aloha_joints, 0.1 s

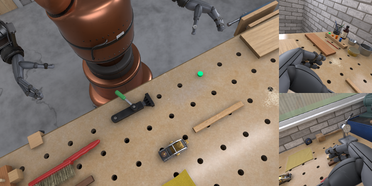R joints 42 12 4 143 -52 -51 75, 428 -270 254, 58 71 -39, 77 -64 -1, 81, tips 13 -10 103, 18 89 104, 3 90 105, -11 90 102. L joints -4 27 -17 139 16 -57 61, 503 274 215, 84 -30 -46, -29 -95 9, 81, tips 13 10 103, 18 -89 104, 3 -89 105, -11 -90 102. Torso joints 235. Camera 868 -122 826, -41 13 -90, 47 88 -9
[-0.062, 0.468, -0.305, 2.422, 0.283, -0.990, 1.059, 1.00, 0.013, 0.010, 0.103, 0.018, -0.089, 0.104, 0.003, -0.089, 0.105, -0.011, -0.090, 0.102, 0.725, 0.209, 0.069, 2.504, -0.907, -0.890, 1.307, 1.00, 0.013, -0.010, 0.103, 0.018, 0.089, 0.104, 0.003, 0.090, 0.105, -0.011, 0.090, 0.102, 0.235]

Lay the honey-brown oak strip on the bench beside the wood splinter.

[-0.073, 0.451, -0.311, 2.424, 0.291, -0.976, 1.050, 1.00, 0.013, 0.010, 0.103, 0.018, -0.089, 0.104, 0.003, -0.089, 0.105, -0.011, -0.090, 0.102, 0.722, 0.191, 0.071, 2.504, -0.914, -0.878, 1.326, 1.00, 0.013, -0.010, 0.103, 0.018, 0.089, 0.104, 0.003, 0.090, 0.105, -0.011, 0.090, 0.102, 0.209]
